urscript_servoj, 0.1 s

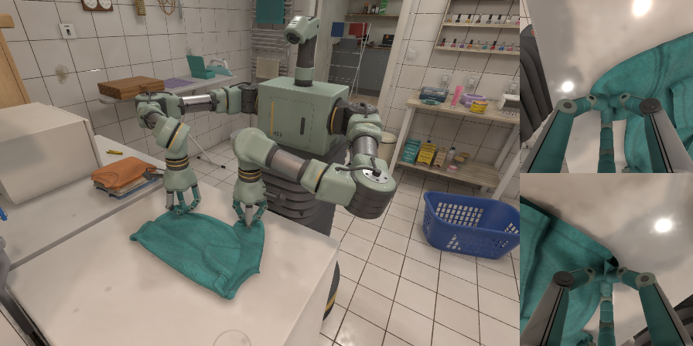R joints 92 31 -89 101 -125 111 32, 495 -130 862, 0 0 -100, -100 -3 0, 0, tips 0 -11 143, 6 3 140, -5 4 140. L joints 84 23 -79 112 -135 124 78, 428 61 862, 0 0 -100, 84 54 0, 0, tips 0 12 143, 5 -3 139, -5 -2 139. Torso joints 257. Base. Camera 905 396 1368, -73 -46 -51, -55 83 2
servoj([1.6025, 0.5458, -1.5581, 1.7695, -2.1788, 1.9443, 0.5618]) # right
rq_move(255) # right
set_thumb([0.000, -0.011, 0.143]) # right
set_index([0.006, 0.003, 0.140]) # right
set_middle([-0.005, 0.004, 0.140]) # right
servoj([1.4744, 0.4084, -1.3872, 1.9571, -2.3515, 2.1569, 1.3625]) # left
rq_move(255) # left
set_thumb([0.000, 0.012, 0.143]) # left
set_index([0.005, -0.003, 0.139]) # left
set_middle([-0.005, -0.002, 0.139]) # left
set_torso([0.257])
set_base([0.000, 0.000, 0.0000])

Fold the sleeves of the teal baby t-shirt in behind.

servoj([1.5965, 0.5391, -1.5639, 1.7467, -2.1795, 1.9375, 0.5494]) # right
set_thumb([0.000, -0.011, 0.144]) # right
set_index([0.009, 0.005, 0.144]) # right
set_middle([-0.009, 0.005, 0.144]) # right
servoj([1.4689, 0.4112, -1.3931, 1.9426, -2.3537, 2.1475, 1.3496]) # left
set_thumb([0.000, 0.003, 0.140]) # left
set_index([-0.002, 0.001, 0.138]) # left
set_middle([0.002, 0.001, 0.137]) # left
set_base([0.000, 0.000, -0.0002])
